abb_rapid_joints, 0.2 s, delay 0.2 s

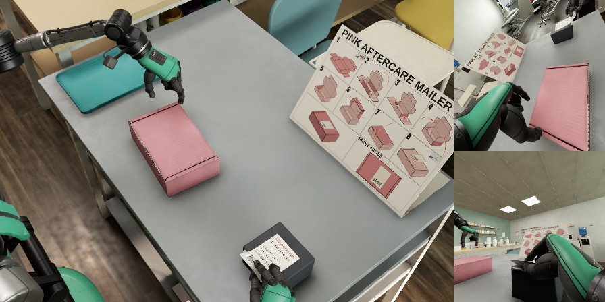R joints 72 79 -106 68 40 74 82, 494 -425 913, 36 87 -34, 70 -1 71, 0, tips 14 39 125, 16 53 126, 6 43 74, -10 40 66, -21 39 60. L joints 78 35 -58 87 77 -71 -9, 591 71 969, 1 -1 -100, -60 80 -1, 42, tips 15 -8 124, 15 -86 126, 6 -44 74, -10 -41 65, -21 -39 59. Torso joints 228. Base. Camera 159 -770 1895, 38 50 -78, 80 -60 0
T_ROB_R: MoveAbsJ [72.0,79.3,-105.6,67.5,40.1,73.7,82.4], vmax, fine, tool0;
T_ROB_R: g_MoveTo 0.0;
T_ROB_R: Set_thumb [14.3,39.4,124.9];
T_ROB_R: Set_index [16.3,52.8,126.0];
T_ROB_R: Set_middle [6.3,43.3,74.5];
T_ROB_R: Set_ring [-9.6,40.3,65.8];
T_ROB_R: Set_little [-21.4,39.2,59.7];
T_ROB_L: MoveAbsJ [77.7,34.7,-58.2,87.0,76.8,-70.8,-8.6], vmax, fine, tool0;
T_ROB_L: g_MoveTo 42.0;
T_ROB_L: Set_thumb [15.0,-7.7,124.2];
T_ROB_L: Set_index [15.2,-85.7,125.7];
T_ROB_L: Set_middle [6.1,-43.6,74.0];
T_ROB_L: Set_ring [-9.8,-40.6,65.5];
T_ROB_L: Set_little [-21.2,-38.9,59.3];
Set_torso [228.4];
Set_base [0.0,0.0,0.0];

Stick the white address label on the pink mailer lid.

T_ROB_R: MoveAbsJ [74.2,82.4,-104.1,71.2,37.7,71.3,84.7], vmax, fine, tool0;
T_ROB_R: Set_thumb [16.2,53.3,119.4];
T_ROB_R: Set_index [19.2,36.8,119.8];
T_ROB_R: Set_middle [6.3,43.4,70.3];
T_ROB_R: Set_ring [-9.6,40.3,62.8];
T_ROB_R: Set_little [-20.4,39.3,56.7];
T_ROB_L: MoveAbsJ [77.7,34.8,-58.2,87.1,76.8,-70.8,-8.6], vmax, fine, tool0;
T_ROB_L: g_MoveTo 42.4;
T_ROB_L: Set_thumb [15.2,-7.5,124.4];
T_ROB_L: Set_index [15.4,-86.0,125.7];
T_ROB_L: Set_middle [6.2,-43.6,74.1];
T_ROB_L: Set_ring [-9.8,-40.7,65.1];
T_ROB_L: Set_little [-20.6,-39.1,59.3];
